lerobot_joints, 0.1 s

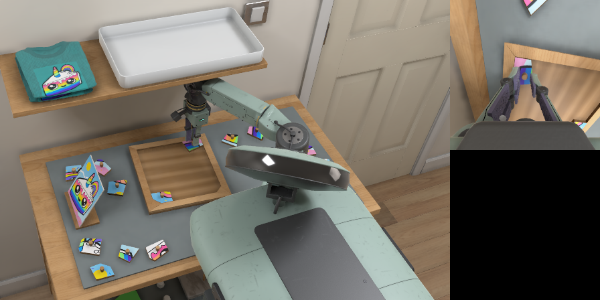R joints 50 105 -92 82 -75 91 -63, 801 -87 60, 0 0 -100, -100 -8 0, 20. Torso joints 582. Base. Camera -504 512 1463, 62 -34 -71, -40 -91 9
{"j1.pos": 50.2, "j2.pos": 105.2, "j3.pos": -91.7, "j4.pos": 81.8, "j5.pos": -75.0, "j6.pos": 90.5, "j7.pos": -63.3, "grip.pos": 16, "t1.pos": 581.8, "forward.pos": 0.0, "left.pos": 0.0, "turn_left.pos": 0.0}

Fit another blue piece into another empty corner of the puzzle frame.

{"j1.pos": 50.5, "j2.pos": 106.5, "j3.pos": -90.5, "j4.pos": 83.6, "j5.pos": -73.8, "j6.pos": 91.4, "j7.pos": -62.1, "grip.pos": 50, "t1.pos": 581.7, "forward.pos": 0.0, "left.pos": 0.0, "turn_left.pos": 0.0}
